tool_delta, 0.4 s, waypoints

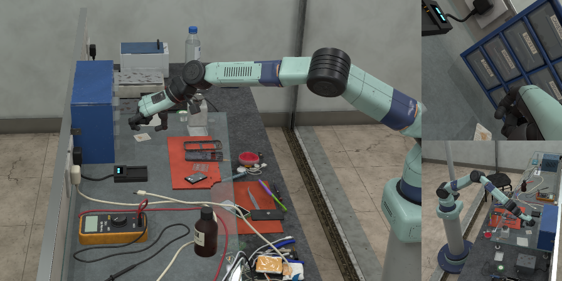R -161 989 1815, -23 94 23, -93 -15 -32, 28, tips 16 16 108, 17 75 107, 6 44 74, -10 40 66, -22 39 59. Camera 1022, 1 49 87, 100 -3 0

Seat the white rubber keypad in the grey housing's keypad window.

R482501508512481484499t500501498i499502501m500500501r500500501l500500500
